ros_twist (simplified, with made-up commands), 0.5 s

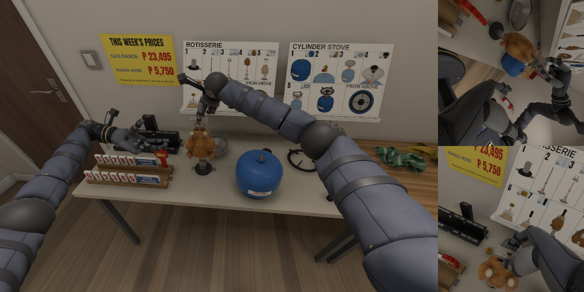R 727 -37 308, 8 34 -94, 97 -24 0, 17, tips 15 30 124, 23 62 126, 6 63 125, -10 43 56, -22 42 51. L 611 122 338, -36 -82 45, -4 50 87, 95, tips 15 8 124, 24 -102 125, 6 -102 125, -10 -40 66, -21 -39 60. Base. Head -10 41. Camera 134 -15 670, 74 -13 -66, -17 -98 0

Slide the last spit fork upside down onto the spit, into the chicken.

right_twist: {linear: {x: 0.000, y: 0.001, z: -0.027}, angular: {x: 0.03, y: 0.02, z: -0.01}}
right_gripper: {position: 0.002}
right_thumb: {thumb_x: 0.000, thumb_y: 0.000, thumb_z: 0.000}
right_index: {index_x: 0.000, index_y: 0.000, index_z: 0.000}
right_middle: {middle_x: 0.000, middle_y: 0.000, middle_z: 0.000}
right_ring: {ring_x: 0.000, ring_y: 0.000, ring_z: 0.000}
right_little: {little_x: 0.000, little_y: 0.000, little_z: 0.000}
left_twist: {linear: {x: 0.000, y: 0.000, z: 0.000}, angular: {x: 0.00, y: 0.00, z: 0.00}}
left_gripper: {position: 0.095}
left_thumb: {thumb_x: 0.000, thumb_y: 0.000, thumb_z: 0.000}
left_index: {index_x: 0.000, index_y: 0.000, index_z: 0.000}
left_middle: {middle_x: 0.000, middle_y: 0.000, middle_z: 0.000}
left_ring: {ring_x: 0.000, ring_y: 0.000, ring_z: 0.000}
left_little: {little_x: 0.000, little_y: 0.000, little_z: 0.000}
cmd_vel: {linear: {x: 0.000, y: 0.000}, angular: {z: 0.000}}
head: {pan: 0.00, tilt: 0.00}
